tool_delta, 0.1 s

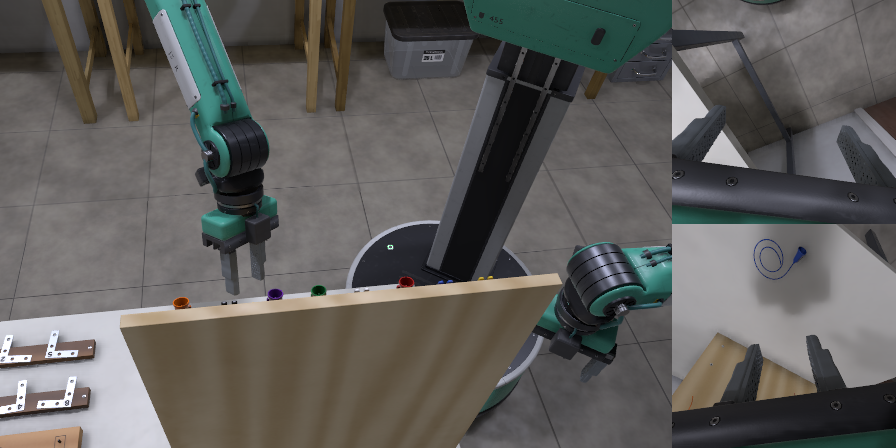R -87 756 509, 6 91 -41, 63 29 72, 44. L 376 797 416, 0 100 0, 90 0 -44, 110. Base. Camera 923, 5 77 64, 100 -7 0

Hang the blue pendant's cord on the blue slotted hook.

R537513537490516540500 L500500500 B500500500
